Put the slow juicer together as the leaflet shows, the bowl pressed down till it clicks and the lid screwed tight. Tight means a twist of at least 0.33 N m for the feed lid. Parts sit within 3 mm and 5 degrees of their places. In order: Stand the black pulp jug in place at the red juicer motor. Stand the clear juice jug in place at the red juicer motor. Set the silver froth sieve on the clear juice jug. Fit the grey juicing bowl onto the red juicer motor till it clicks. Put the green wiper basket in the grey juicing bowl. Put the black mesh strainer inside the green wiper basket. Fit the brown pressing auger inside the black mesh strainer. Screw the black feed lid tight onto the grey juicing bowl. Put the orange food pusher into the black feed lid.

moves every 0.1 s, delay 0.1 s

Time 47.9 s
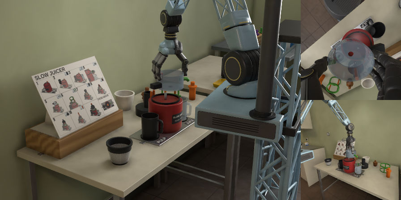C520 R525666794501600500407501464125t500425676i530566679m500573678r470567679e560513725

R488500486499483500500
R492500491499490500500
hold
hold
hold
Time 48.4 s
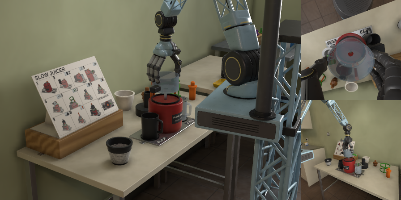C520 R520666789501600499418500443125t500425676i530566679m500573678r470567679e561512723

R500499500500500501500
hold
hold
R500501499
R500504499
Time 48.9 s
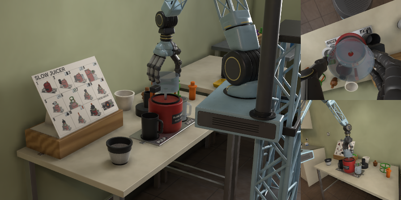C520 R520667788500600499418500443125t500425676i530566679m500573678r470567679e561512723

R501509499501499501500
R501514500
R501518500501500501500
R501520500
R501519499
